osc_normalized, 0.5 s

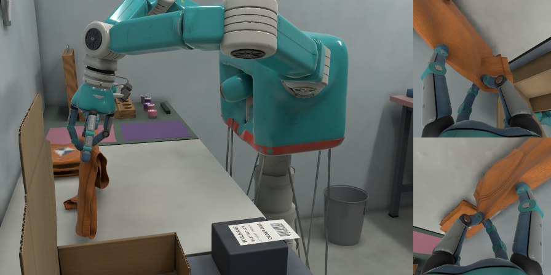R 527 11 189, 24 0 -97, 97 1 24, 0, tips 0 -4 124, 75 0 122, 0 8 123, -75 0 122. L 546 307 207, 25 1 -97, -97 0 -25, 0, tips 0 5 123, 76 0 122, 0 -8 123, -76 0 122. Base. Camera 522 1218 484, -23 -93 -28, -97 24 0

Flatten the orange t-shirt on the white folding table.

[0.005, -0.001, 0.047, 0.000, 0.000, 0.000, 1.00, 0.000, 0.000, 0.000, 0.000, 0.000, 0.000, 0.000, 0.000, 0.000, 0.000, 0.000, 0.000, 0.007, -0.003, 0.106, 0.000, 0.000, 0.000, 1.00, 0.000, 0.000, 0.000, 0.000, 0.000, 0.000, 0.000, 0.000, 0.000, 0.000, 0.000, 0.000, 0.000, 0.000, 0.000]
